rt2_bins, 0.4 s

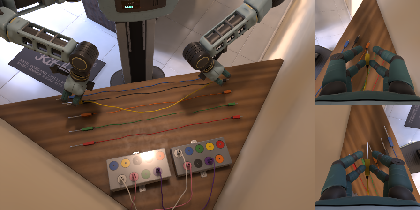R 403 -307 150, 8 -40 -91, -88 40 -26, 18, tips 19 -17 131, 19 17 131, -19 11 129, -19 -12 130. L 413 254 149, -4 62 -79, 88 39 26, 21, tips 19 19 131, 19 -18 131, -19 -11 129, -19 11 129. Base. Camera 819 -126 906, -40 13 -91, 22 98 5

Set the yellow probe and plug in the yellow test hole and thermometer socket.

0 162 146 161 167 98 93 215 128 128 128 128 128 128 128 128 128 128 128 128 159 124 153 87 100 162 207 128 128 128 128 128 128 128 128 128 128 128 128 128 128 128
